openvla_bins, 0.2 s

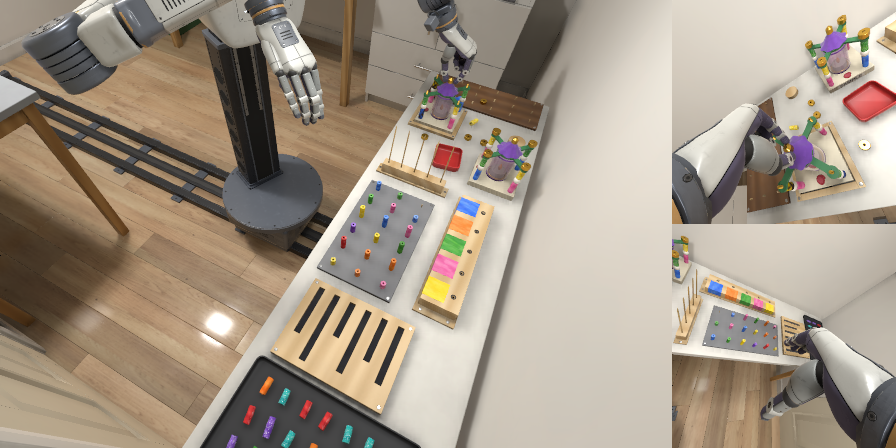R -70 -242 696, -4 58 81, 61 66 -44, 96, tips 15 -12 123, 21 106 124, 4 106 125, -13 107 122, -28 104 102. L 325 -409 1014, -4 58 81, -94 -29 17, 5, tips 15 -32 125, 16 -60 126, 6 -43 74, -10 -40 66, -21 -39 59. Base. Camera 1517, 4 -58 -81

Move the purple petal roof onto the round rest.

128 128 128 128 128 128 255 128 128 128 128 128 128 128 128 128 128 128 128 128 128 128 128 127 127 128 128 128 0 129 124 127 129 129 127 128 128 127 128 128 128 128 128 128 128 128 128
